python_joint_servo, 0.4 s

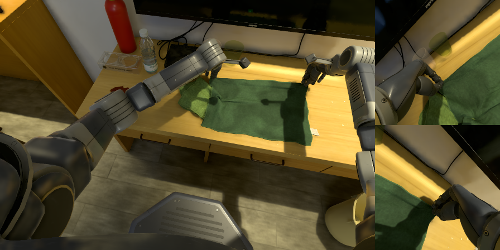R joints 34 61 -50 46 43 -56 -1, 699 -341 547, 0 0 -100, 100 0 0, 0, tips 15 39 125, 22 50 126, 4 49 125, -13 47 122, -28 49 109. L joints 5 57 -59 59 16 -65 48, 664 19 547, 7 0 -100, -100 0 -7, 0, tips 15 -41 124, 21 -46 124, 9 -53 128, -13 -47 122, -28 -49 109. Torso joints 260. Camera 99 12 1104, 49 10 -87, 20 -98 0
right.servo_j([0.592, 1.063, -0.872, 0.796, 0.743, -0.980, -0.017])
right.gripper.move(0.000)
right.move_thumb(0.015, 0.039, 0.125)
right.move_index(0.022, 0.050, 0.126)
right.move_middle(0.004, 0.049, 0.125)
right.move_ring(-0.013, 0.047, 0.122)
right.move_little(-0.028, 0.049, 0.109)
left.servo_j([0.081, 0.991, -1.027, 1.027, 0.285, -1.137, 0.842])
left.gripper.move(0.000)
left.move_thumb(0.015, -0.041, 0.124)
left.move_index(0.021, -0.046, 0.124)
left.move_middle(0.009, -0.053, 0.128)
left.move_ring(-0.013, -0.047, 0.122)
left.move_little(-0.028, -0.049, 0.109)
torso.move(0.260)

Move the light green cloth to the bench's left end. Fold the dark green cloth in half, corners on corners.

right.servo_j([0.651, 1.047, -0.879, 0.926, 0.726, -1.060, 0.020])
right.move_thumb(0.019, 0.073, 0.107)
right.move_index(0.019, 0.031, 0.117)
right.move_middle(0.005, 0.041, 0.121)
right.move_ring(-0.013, 0.048, 0.122)
left.servo_j([0.108, 1.013, -1.044, 1.103, 0.322, -1.222, 0.843])
left.move_thumb(0.020, -0.070, 0.109)
left.move_index(0.019, -0.031, 0.116)
left.move_middle(0.005, -0.039, 0.120)
